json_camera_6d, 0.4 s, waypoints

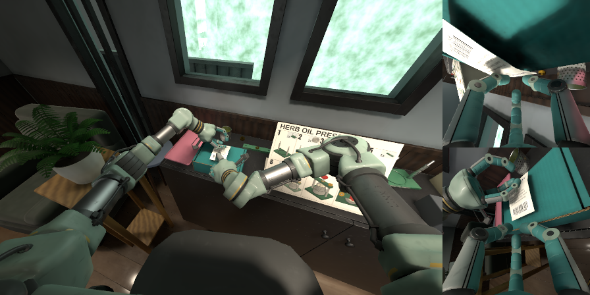R -13 68 624, -27 -20 94, 16 96 25, 14, tips 0 -16 146, 13 8 146, -13 8 146. L 11 -25 749, 71 40 58, -63 -1 77, 26, tips 0 21 147, 18 -11 147, -18 -10 146. Base. Head 6 43. Camera 607, 0 -73 -69
{"right": {"position": [-0.013, 0.068, 0.624], "rotation": [0.949, -0.214, 0.231, 0.156, 0.957, 0.246], "gripper": 0.014, "thumb": [0.000, -0.016, 0.146], "index": [0.013, 0.008, 0.146], "middle": [-0.013, 0.008, 0.146]}, "left": {"position": [0.011, -0.025, 0.749], "rotation": [-0.319, 0.915, -0.245, -0.633, -0.014, 0.774], "gripper": 0.026, "thumb": [0.000, 0.021, 0.147], "index": [0.018, -0.011, 0.147], "middle": [-0.018, -0.010, 0.146]}, "base": [0.000, 0.000, 0.000], "head": [0.104, 0.751]}

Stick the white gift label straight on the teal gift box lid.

{"right": {"position": [-0.013, 0.068, 0.624], "rotation": [0.949, -0.214, 0.231, 0.156, 0.957, 0.246], "gripper": 0.015, "thumb": [0.000, -0.016, 0.146], "index": [0.014, 0.008, 0.147], "middle": [-0.013, 0.008, 0.146]}, "left": {"position": [0.011, -0.016, 0.757], "rotation": [-0.319, 0.916, -0.244, -0.634, -0.015, 0.773], "gripper": 0.026, "thumb": [0.000, 0.021, 0.147], "index": [0.018, -0.010, 0.146], "middle": [-0.018, -0.010, 0.146]}, "base": [0.000, 0.000, 0.000], "head": [0.104, 0.751]}
